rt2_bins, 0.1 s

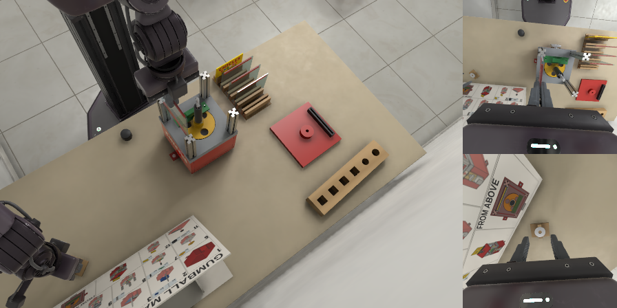R 514 -455 868, 0 0 -100, -85 -53 0, 44. L 428 -59 1108, 0 0 -100, 8 100 0, 2. Base. Camera 767 -237 1783, -23 27 -93, 64 77 7

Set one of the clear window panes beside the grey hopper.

0 128 128 128 128 128 128 152 128 128 120 129 127 128 254 128 128 128
